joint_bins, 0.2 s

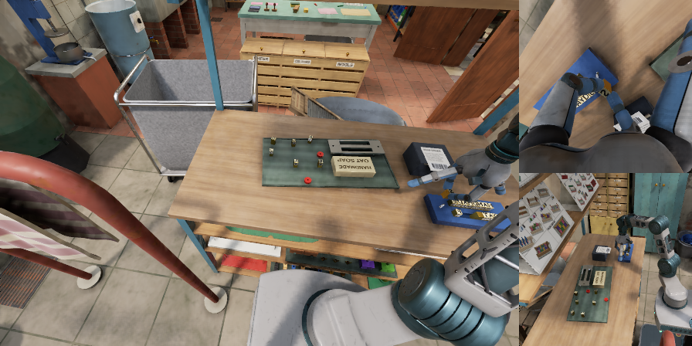R joints 70 -39 17 95 -1 68 -33, 452 -353 105, 0 1 -100, 100 5 0, 14, tips 0 -16 157, 126 0 136, 0 16 158, -126 0 136. Torso joints 546. Base. Camera 14 174 651, 60 9 -79, 15 -99 0

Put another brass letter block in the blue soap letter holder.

135 146 140 113 125 132 121 0 128 128 128 128 128 128 128 128 128 128 128 128 128 128 128 128
